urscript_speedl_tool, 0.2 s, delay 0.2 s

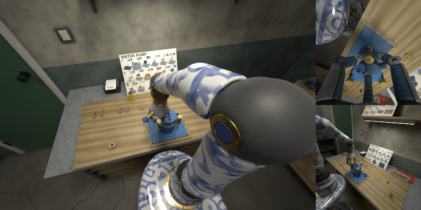R 8 538 344, -1 100 1, -32 -1 95, 19, tips 0 -16 146, 18 8 147, -15 8 146. Base. Camera 705, 0 77 64, 100 0 0

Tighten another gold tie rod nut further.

speedl(in_tool([0.002, 0.000, 0.000, -0.01, -0.01, 0.98]), a=5)
rq_move(248)
set_thumb([0.000, 0.000, 0.000])
set_index([0.000, 0.000, 0.000])
set_middle([0.000, 0.000, 0.000])
set_base([0.000, 0.000, 0.00])
